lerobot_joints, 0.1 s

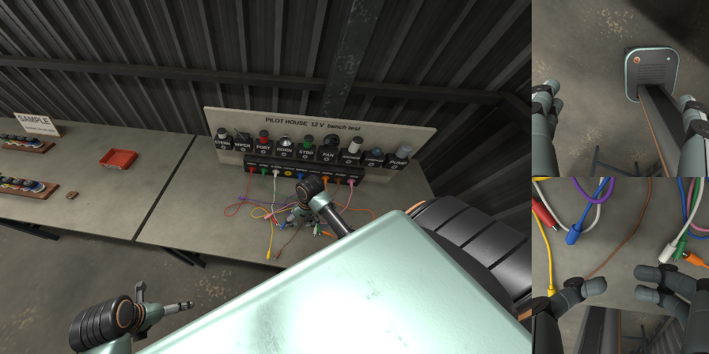R joints -14 16 115 20 -107 118, 307 -287 81, -14 5 -99, -34 -94 0, 26, tips 0 -22 130, 12 21 130, -12 21 130. L joints -33 7 139 7 -105 91, 232 247 131, 0 -1 -100, -9 -100 1, 126, tips 0 75 145, 12 -74 147, -12 -74 147. Torso joints 906. Base. Head -26 53. Camera 118 -33 799, 54 -26 -80, -44 -90 0
{"right_j1.pos": -14.3, "right_j2.pos": 16.4, "right_j3.pos": 114.7, "right_j4.pos": 20.0, "right_j5.pos": -106.8, "right_j6.pos": 117.7, "right_grip.pos": 21, "right_thumb_x.pos": 0.0, "right_thumb_y.pos": -22.1, "right_thumb_z.pos": 129.6, "right_index_x.pos": 11.5, "right_index_y.pos": 21.0, "right_index_z.pos": 130.4, "right_middle_x.pos": -11.5, "right_middle_y.pos": 21.5, "right_middle_z.pos": 130.2, "left_j1.pos": -33.2, "left_j2.pos": 7.1, "left_j3.pos": 138.6, "left_j4.pos": 7.0, "left_j5.pos": -105.2, "left_j6.pos": 90.8, "left_grip.pos": 100, "left_thumb_x.pos": 0.0, "left_thumb_y.pos": 75.1, "left_thumb_z.pos": 145.4, "left_index_x.pos": 11.5, "left_index_y.pos": -74.1, "left_index_z.pos": 146.5, "left_middle_x.pos": -11.5, "left_middle_y.pos": -74.1, "left_middle_z.pos": 146.5, "t1.pos": 905.6, "forward.pos": 0.0, "left.pos": 0.0, "turn_left.pos": 0.0, "pan.pos": -25.8, "tilt.pos": 53.4}

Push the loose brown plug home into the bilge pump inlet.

{"right_j1.pos": -18.1, "right_j2.pos": 12.1, "right_j3.pos": 117.8, "right_j4.pos": 18.0, "right_j5.pos": -104.8, "right_j6.pos": 138.2, "right_grip.pos": 21, "right_thumb_x.pos": 0.0, "right_thumb_y.pos": -22.6, "right_thumb_z.pos": 129.9, "right_index_x.pos": 11.5, "right_index_y.pos": 21.6, "right_index_z.pos": 130.6, "right_middle_x.pos": -11.5, "right_middle_y.pos": 21.2, "right_middle_z.pos": 130.1, "left_j1.pos": -33.2, "left_j2.pos": 7.2, "left_j3.pos": 138.6, "left_j4.pos": 7.1, "left_j5.pos": -105.2, "left_j6.pos": 90.8, "left_grip.pos": 100, "left_thumb_x.pos": 0.0, "left_thumb_y.pos": 75.2, "left_thumb_z.pos": 145.4, "left_index_x.pos": 11.5, "left_index_y.pos": -74.1, "left_index_z.pos": 146.5, "left_middle_x.pos": -11.5, "left_middle_y.pos": -74.1, "left_middle_z.pos": 146.5, "t1.pos": 905.6, "forward.pos": -0.1, "left.pos": 0.1, "turn_left.pos": 0.0, "pan.pos": -25.8, "tilt.pos": 53.3}
